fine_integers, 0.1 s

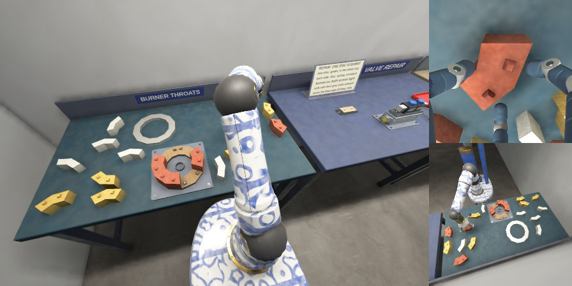R 541 -145 54, 1 0 -100, 97 23 1, 64, tips 0 -40 146, 35 20 146, -34 20 146. Base. Camera 14 134 654, 61 -14 -78, -22 -98 0
54067,-14522,5445,19494,24573,80,6443,0,-4043,14627,3497,1999,14589,-3447,2015,14626,0,0,0

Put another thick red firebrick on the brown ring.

54076,-14519,3921,19483,24581,61,5766,0,-3643,14626,3097,1799,14589,-3047,1815,14626,-5,-5,2
